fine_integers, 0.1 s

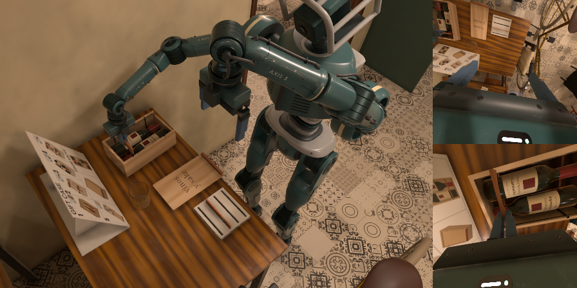R 532 -428 887, 1 0 -100, -100 -6 -1, 5. L 475 78 1420, 0 0 -100, 0 100 0, 110. Base. Camera 848 471 2025, -41 -45 -79, -77 64 4
53202,-42819,88695,-22794,21539,-137,524,47502,7826,142037,-3,31415,-4,11000,0,0,0

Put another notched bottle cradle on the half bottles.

53456,-42728,88280,-22832,21551,-104,5,47496,7825,142037,-5,31413,-6,11000,8,-1,-2
